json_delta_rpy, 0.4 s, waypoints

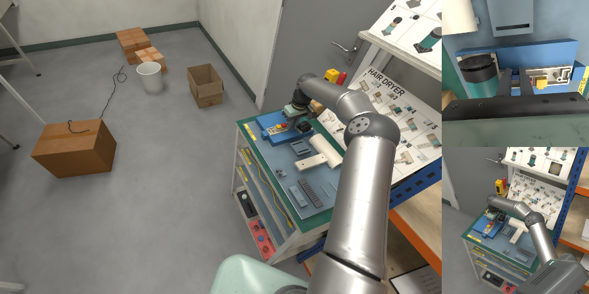R 720 133 879, 0 0 -100, -68 74 0, 13. Camera 2 179 1546, 58 24 -78, 38 -92 0

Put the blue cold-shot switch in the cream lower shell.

{"arm": {"position": {"x": 0.0, "y": 0.0, "z": -1.0}, "grip": 0.26}}
